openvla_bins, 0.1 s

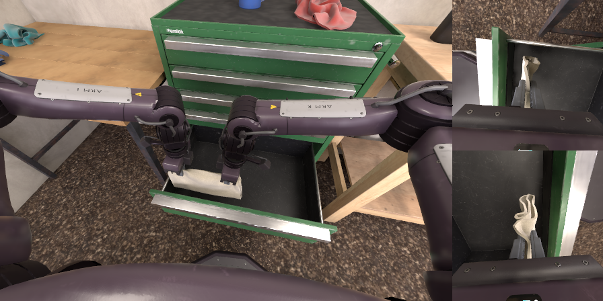R 6 97 596, -13 59 80, -18 78 -60, 10. L -158 72 615, -10 60 79, 19 -77 61, 8. Base. Head 6 52. Camera 1132, 0 -62 -79

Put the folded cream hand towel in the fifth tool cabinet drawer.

128 130 131 128 128 128 12 128 130 131 128 128 128 13 128 128 128 128 128
